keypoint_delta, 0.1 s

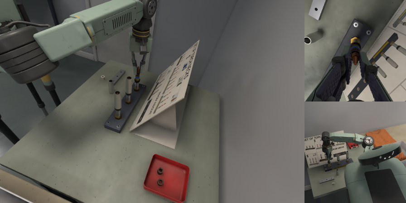R -11 377 561, 0 100 1, 98 0 20, 14. Base. Camera 526, 10 71 70, 99 -14 0

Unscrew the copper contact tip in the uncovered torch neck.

R500500500513500503486500497 B500500500
